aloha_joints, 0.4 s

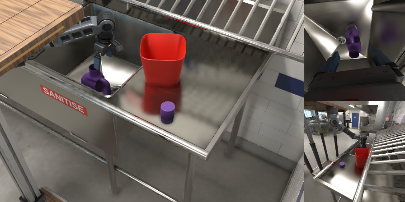R joints -56 56 87 110 128 113 37, 776 49 889, -3 18 -98, -99 -11 1, 94. Torso joints 391. Camera -140 -819 1891, 58 38 -72, 54 -84 -1
[-0.969, 0.970, 1.510, 1.916, 2.235, 1.965, 0.640, 1.00, 0.391]

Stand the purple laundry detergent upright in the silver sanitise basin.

[-0.960, 0.983, 1.477, 1.937, 2.208, 2.008, 0.628, 1.00, 0.390]
